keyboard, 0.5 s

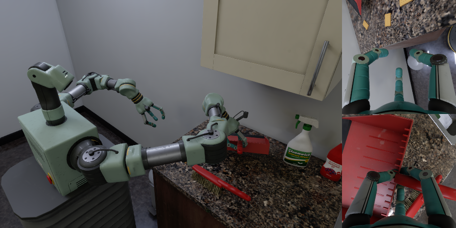R 301 657 778, 57 79 -21, -43 8 -90, 3, tips 0 -8 143, 12 4 142, -4 8 142. L -88 667 1009, 59 81 -4, -47 30 -83, 54, tips 0 35 147, 31 -18 146, -31 -18 146. Camera 810, -1 53 85, 100 2 0

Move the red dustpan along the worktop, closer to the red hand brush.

R> a40 f1 w32 i2 e20 l1 z19 thumb 1 0 -1 middle -1 0 0 L> w1
